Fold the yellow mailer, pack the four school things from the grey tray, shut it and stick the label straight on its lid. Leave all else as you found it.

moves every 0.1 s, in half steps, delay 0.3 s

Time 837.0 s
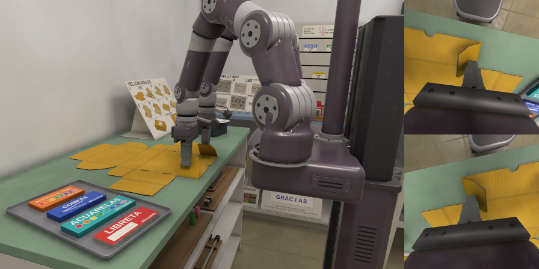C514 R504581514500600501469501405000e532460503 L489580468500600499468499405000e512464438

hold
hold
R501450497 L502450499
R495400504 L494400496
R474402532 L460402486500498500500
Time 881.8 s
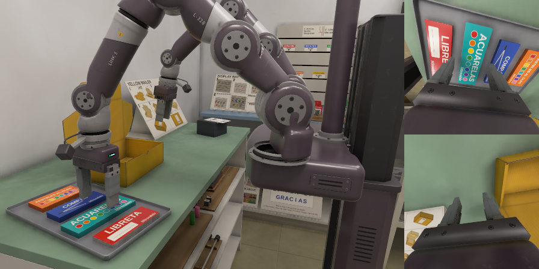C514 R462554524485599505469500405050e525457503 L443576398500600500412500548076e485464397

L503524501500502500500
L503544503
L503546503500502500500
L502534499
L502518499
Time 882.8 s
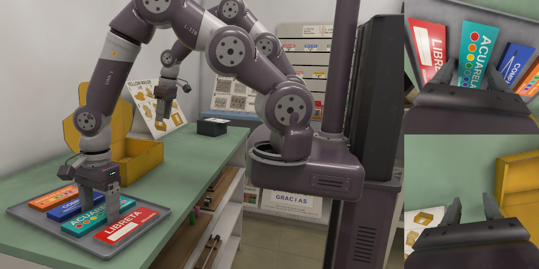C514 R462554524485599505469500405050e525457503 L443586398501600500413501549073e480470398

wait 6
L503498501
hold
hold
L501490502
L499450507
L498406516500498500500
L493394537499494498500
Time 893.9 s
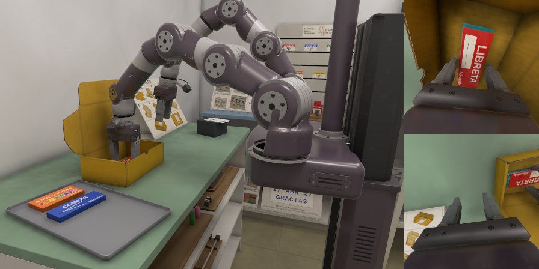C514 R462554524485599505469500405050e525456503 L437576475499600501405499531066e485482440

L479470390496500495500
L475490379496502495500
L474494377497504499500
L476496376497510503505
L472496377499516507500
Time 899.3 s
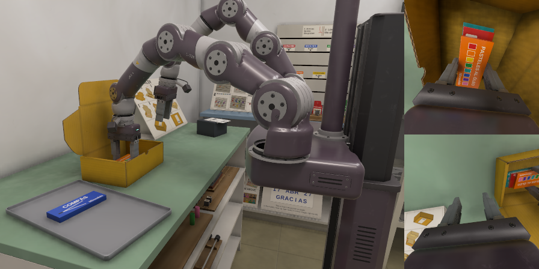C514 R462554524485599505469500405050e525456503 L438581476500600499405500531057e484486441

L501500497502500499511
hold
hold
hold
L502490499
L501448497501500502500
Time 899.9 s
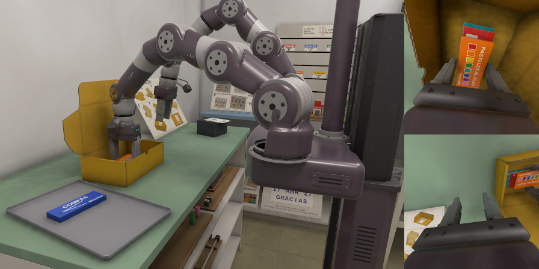C514 R462554524485599505469500405050e525456503 L438581476500600500405500531068e484486441

L500406489502500506500
L494406457
L486434422
L480464398499500496500
L478486386496500495500
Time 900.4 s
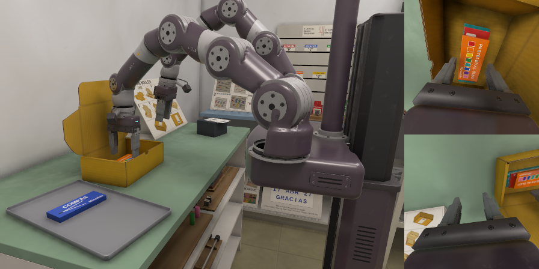C514 R462554524485599505469500405050e525456503 L437568474497600501405497531068e488475436

L476494382496502495500
L479496379497506499500
L482498380498510501500
L483498382498516501497
L483510382497518499500
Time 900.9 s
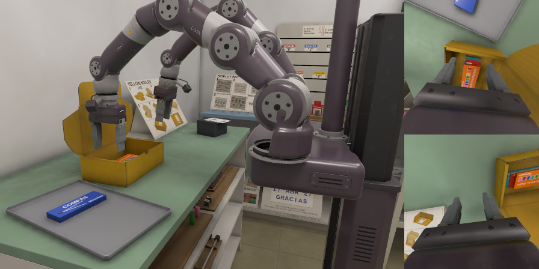C514 R462554524485599505469500405050e525456503 L431561445500600500405500533068e486468420

L484524390497516499500
L487546415498514501500
L491562441498510501500
L497554465
L499532481499502503500
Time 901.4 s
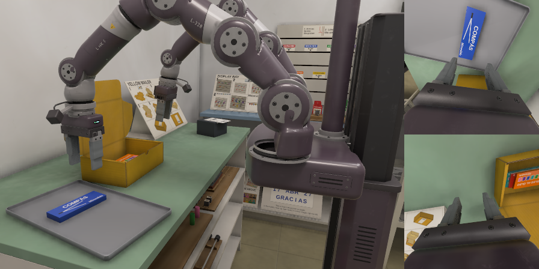C514 R462554524485599505469500405050e525457503 L427564418501600500410501544065e483467407

L501514491
L503502497
L502498499500500500500
hold
hold
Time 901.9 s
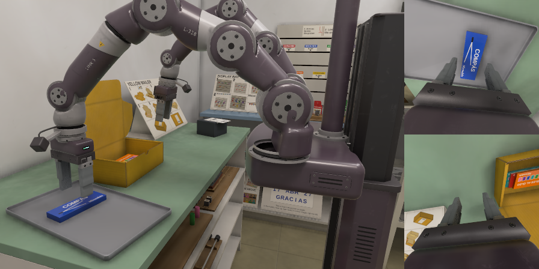C514 R462554524485599505469500405050e525456503 L425575408500600500413500549065e478473403

L503522501
L503546503500500500497
L503550503
L503538501
L503520501
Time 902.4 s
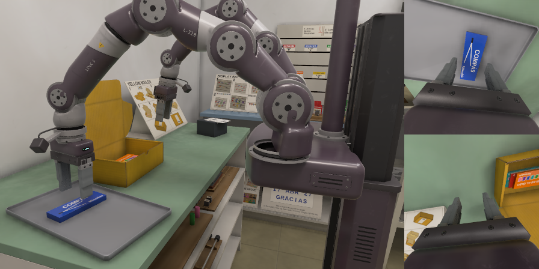C514 R462554524485599505469500405050e525456503 L426579408500600500413501549065e476477403

hold
hold
L502498499500502500474
L502498499
hold
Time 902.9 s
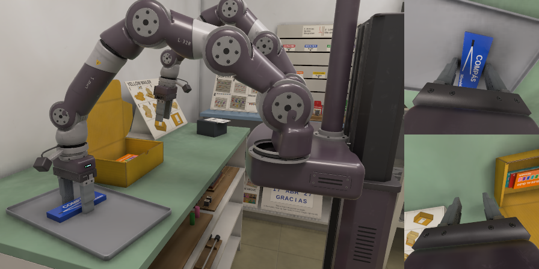C514 R462554524485599505469500405050e525456503 L426586409500600500413500549062e474480404

hold
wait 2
L502446506500498500500
L504394516
L510384541500494500500
L514400568500488500500
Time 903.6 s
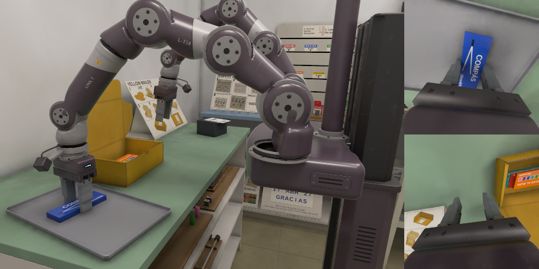C514 R462554524485599505469500405050e525456503 L426586409500600500413501550047e474480404

L517440595499484498500
L518474615501482497500
L522492625502482499500
L527496625502484499500
L528496623503490501500
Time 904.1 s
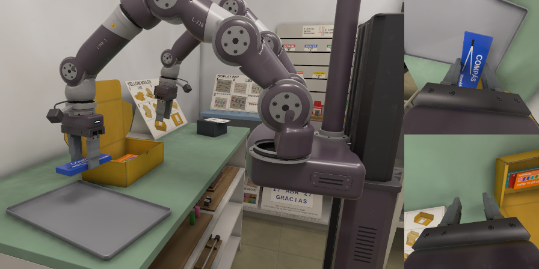C514 R462554524485599505469500405050e525457503 L428562423500600499409500542047e484467410

L528496624504496505500
L528500624507500506500
L528512618506500504500
L518552583502500499500
L508586546498500494500
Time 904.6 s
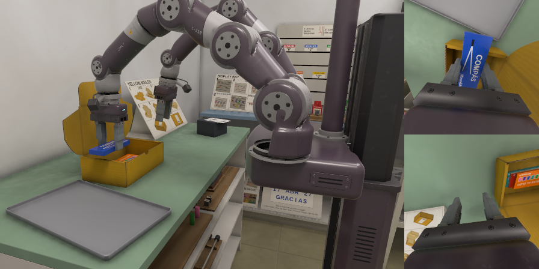C514 R462554524485599505469500405050e525456503 L435561460498600500405498531047e488471431

L503576518
L501544504
L504516499
L503502497500500500500
L501500497
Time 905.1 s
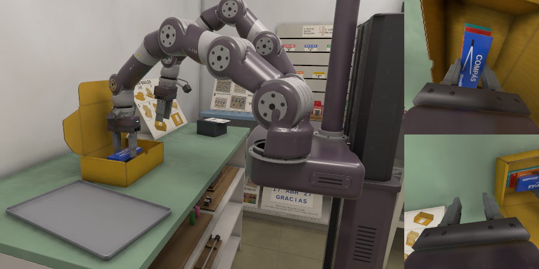C514 R462554525485599505469500405050e525456503 L438577476500600500405500531047e485484440

hold
L500500500500500500511
hold
hold
hold
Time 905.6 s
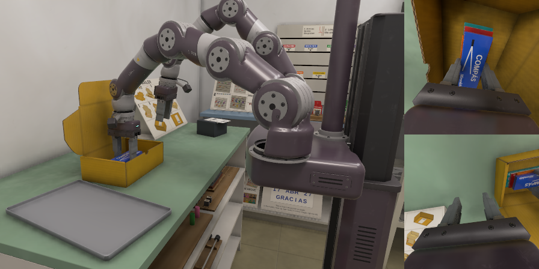C514 R462554524485599505469500405050e525456503 L438578476500600500405500531047e485485440

L503490497
L501450497504500505500
L499412492506496509500
L492406469507480506500
L481416443506460504497
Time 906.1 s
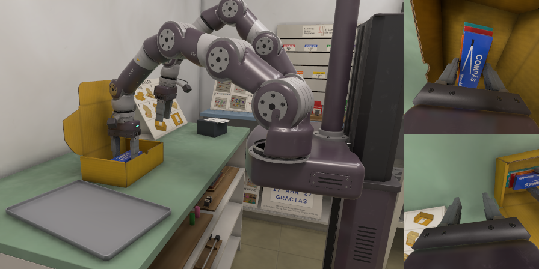C514 R462554524485599505469500405050e525456503 L438577476500600500405500531058e485485440

L471438421504446500500
L465454406504436500500
L464460400507432501500
R500494500503496501500 L465460398509430505497
R484474504505480502500 L467460401507432508500
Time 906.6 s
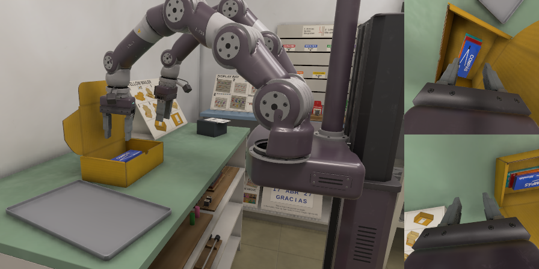C514 R462554524485599505469500405050e525457503 L433555463494600505400494499055e490467427

R468454511510464503500 L465460402507432508500
R462448513512458502500 L464460400507432508500
R461452511511460506500 L466464406509438511500
R475470508515474526500 L478478440512460530500
R491490504519492548500 L491494478513484549497
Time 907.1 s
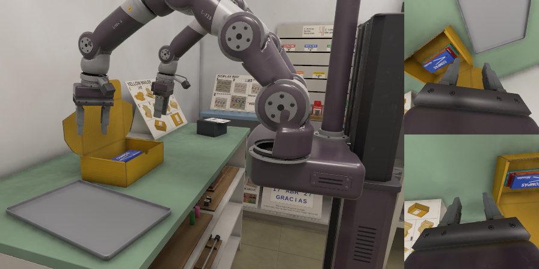C514 R457548526482598506487504401050e524456503 L423545436484599507422492439052e492459412

R503498503521500558500 L501496497513496559497e551466488
R505496502519500557500 L504496500511500560500
R502496499513500544500 L502498499508500546500
R502500499511502532500 L500500500506500532500
R502502499508502525500 L500500500505502524500
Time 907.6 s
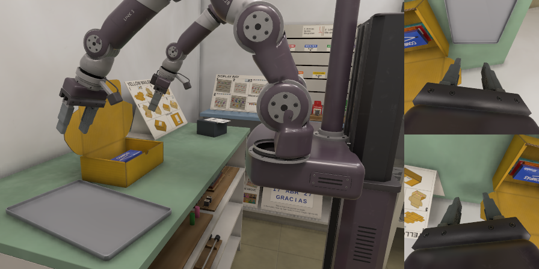C514 R452543528449584517499519402050e534450500 L419542425448585512445478420049e503451406

R504498499507500523500 L504498500505502524500
R504496499509500527500 L504496500507500527500
R504496500513500538500 L504496499509498539500
R502496499516496545500 L503494501510504548500
R488494496508476525500 L494492511507526523500
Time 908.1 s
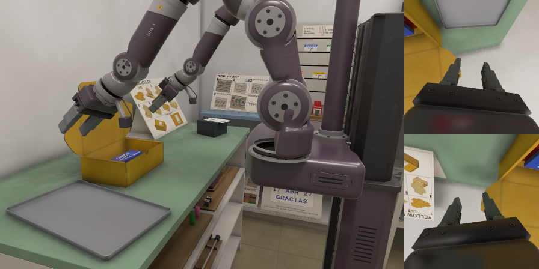C514 R452543527428565524492527404050e534451500 L419542426426565517452468418049e505452406

R474492493499454496500 L483492522500548494500
R473492496495444483500 L479492523494558481500
R476492499496444480500 L480492519494558479500
R477492501498444479500 L480492515493556477500
R475492502498444479500e487534538 L482494514493558477500e472506485
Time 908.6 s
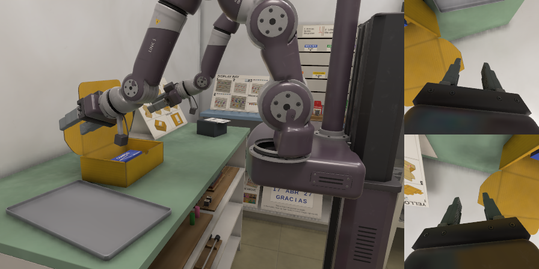C514 R448541526413549508508530405050e532454507 L416540429423550539440464428049e499455401

R475492503496444478500 L483494511493560477500e441540481
R480490504496444478500 L482494509495560476500
R480490504497442477500 L481492507493560477500
R480492504498442479500 L482492509492560480500
R481490507505442496500 L483490507494558507500
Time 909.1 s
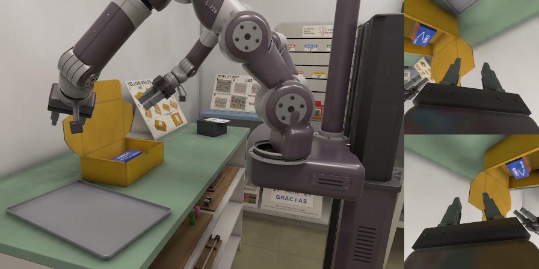C514 R441539525432564463560520423050e526462518 L411538434465565567406477474049e485462395

R483490507515442520493 L485490506500558539494
R486500493512460523500 L495500515505540535500
R488518475503484507492 L506518526504516509493
R487532467498498494500 L510532530500504494500
R487536468496502489500 L511538532498500490500
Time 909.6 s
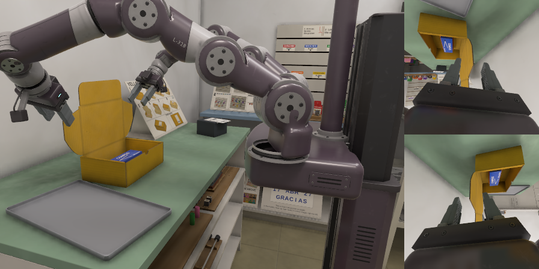C514 R435538526462569439592521466043e514479525 L406536437500570571408472527043e473479396

R493524477 L507524523499500492500
R500508489499500498500 L506508509
hold
hold
hold
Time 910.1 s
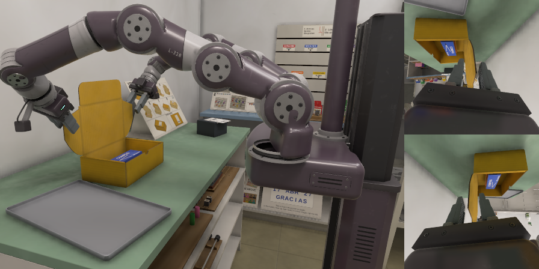C514 R433545519467570437594516469036e510484523 L408544444506570571408476531036e470484399

hold
R503500501
hold
R503498501
hold
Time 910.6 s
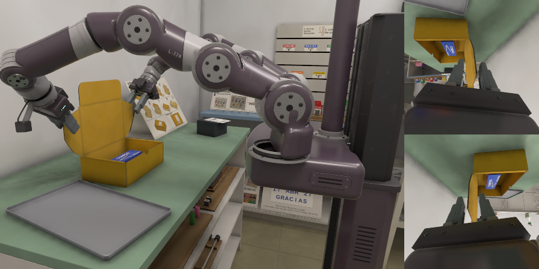C514 R433545519467570437594516469036e510484523 L408544444506570571408477531036e470484399

hold
R501498502500500500478 L497498499500500500478
R501498504501500502464 L495498498500498500464
R501498504 L497500497
L499500498501500502500
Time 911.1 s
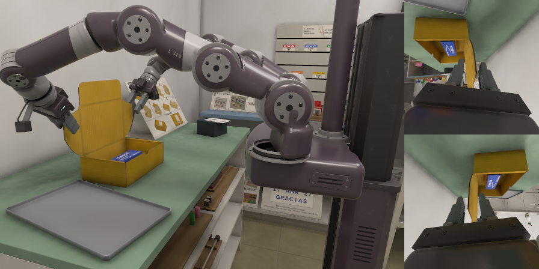C514 R433545520467570437594516469028e509485523 L408544444506570571408476531031e470484399

hold
R506496500499504496500 L503498497500498500500
R516496498493520483500 L511496496496480484500
R525498492488538470500 L521496494494462468500
R529496486490556480500 L530496494496446474500
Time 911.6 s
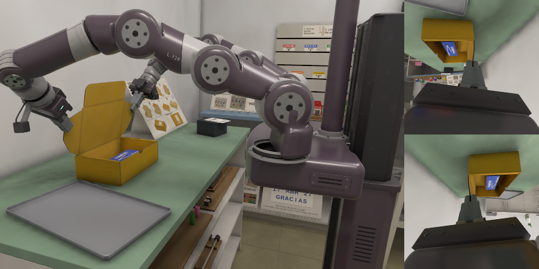C514 R432545520466570437593518468002e510484523 L407544443507570571407479530002e470485399

R530496479496568495500 L536498498499432487500
R534498471499576503500 L543498504503424497500
R530498468499580503500 L542498509504420499500
R524502469497572503500 L538502513504428500500
R519504471498562505500e537478438 L531504513504438500500e531478518
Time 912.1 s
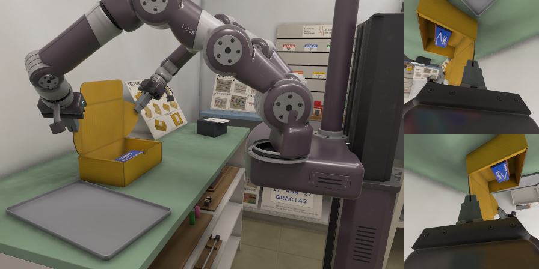C514 R439545516442569457563505422002e522464514 L414544443479569569403495475002e483465400

R516506474498556505500 L527506513505446502500
R514506477499544507500 L526504511506454504500
R513504480499536509500 L525504509507462506500
R513506480497536510500 L521504509507464508500
R512508476496536512500 L521506509510464509500
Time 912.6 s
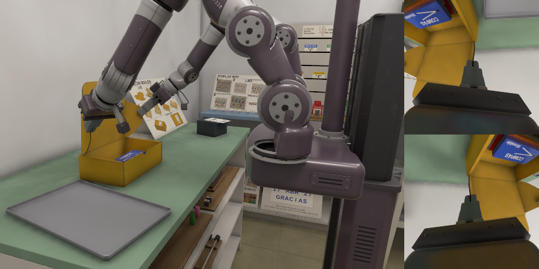C514 R443546509424565494512505401002e532457500 L422545446443565551431496428002e496454406

R513514473496540521500 L524512512515460516500
R517520472498544533500 L528520510520454524500
R523528478501536540500 L531526503523464532500
R526532485505522543500 L531530496521476537500
R525532492507512545500 L525530492518488540500
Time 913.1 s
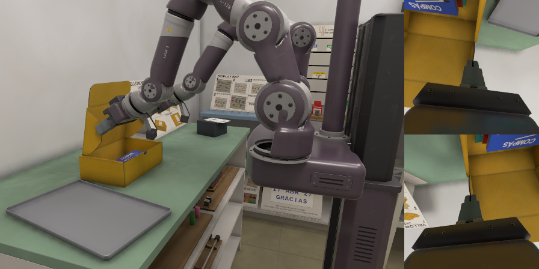C514 R446549503418552523474502403002e537463489 L428548449421552531463499407002e502455416

R524532495510506541500 L520530490516494539500
R519530499512500534500 L515528490512500534500
R516524502511496528500 L511522489507502527500
R512516504507496519500 L507514491504502520500
R510510504504500511500 L505508491503500512500
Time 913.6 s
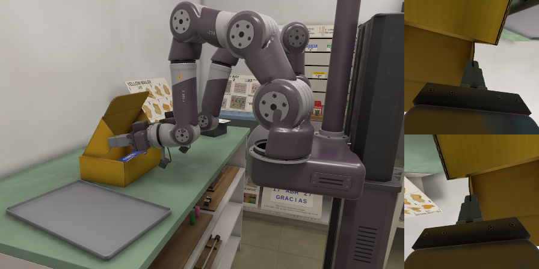C514 R452558499408514536463496407002e527484480 L435557449405514527474505404002e492481433

R508504503500502506500 L502502495
hold
Le537500474
hold
L499498496502498499520
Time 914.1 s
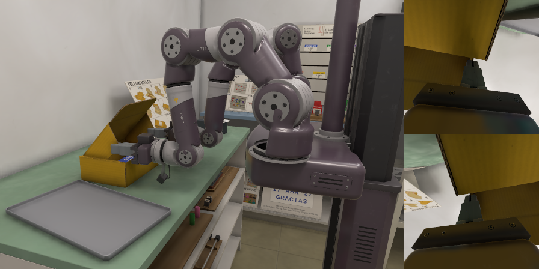C514 R453560499406504534466498406002e524491481 L437559448404504529471503404002e488489433

hold
hold
L499498496504496500500
hold
L500498500
L503496501500500500500
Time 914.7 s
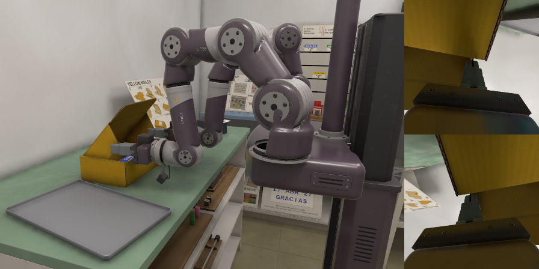C514 R453560499406504534466498406002e524491481 L436559448405504529471502404007e488489433

L519492494495504498500
L539488484490510496500
L548488481490510496500
L546486479492506497500
L530476473482506492500
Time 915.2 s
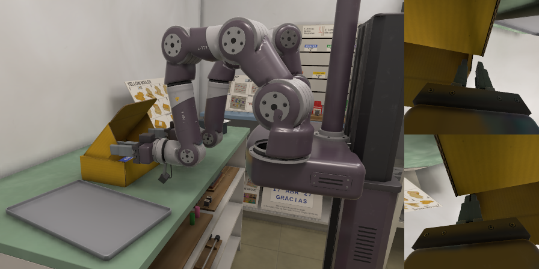C514 R454561499406504535465498406002e524491481 L439559446405506530470501405022e489489433

L511464463465508488503
L503454458457510485500
L501454459457510483500
L492450475464508469500
L483444494472502451500
